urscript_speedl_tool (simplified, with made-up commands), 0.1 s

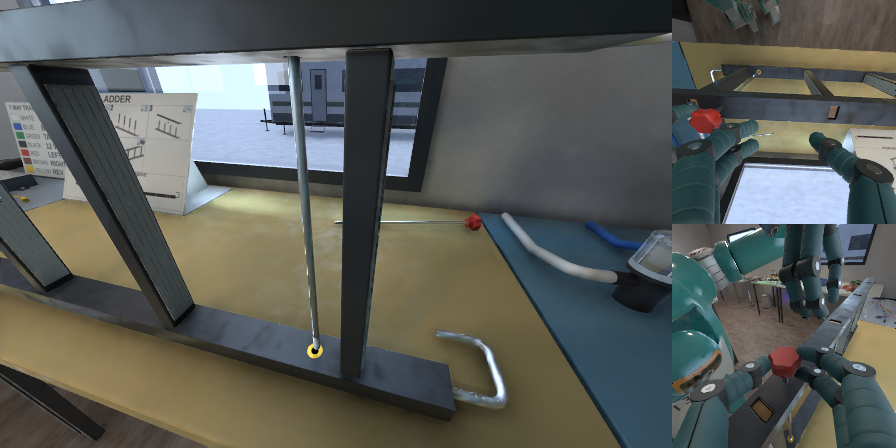R -16 -78 148, -85 34 -40, -43 1 90, 23, tips 0 -21 145, 12 22 146, -12 16 146. L -125 -113 167, 7 97 24, -97 1 26, 55, tips 0 36 146, 12 -35 146, -12 -36 146. Base. Head -10 30. Camera 268, 0 50 87, 100 0 0

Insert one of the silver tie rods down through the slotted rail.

right: speedl(in_tool([-0.011, -0.004, 0.005, 0.00, 0.00, 0.00]), a=5)
right: rq_move(239)
right: set_thumb([0.000, 0.000, 0.000])
right: set_index([0.000, 0.000, 0.000])
right: set_middle([0.000, 0.000, 0.000])
left: speedl(in_tool([0.000, 0.000, 0.000, 0.00, 0.00, 0.00]), a=5)
left: rq_move(143)
left: set_thumb([0.000, 0.000, 0.000])
left: set_index([0.000, 0.000, 0.000])
left: set_middle([0.000, 0.000, 0.000])
set_base([0.000, 0.000, 0.00])
set_head([0.00, 0.00])
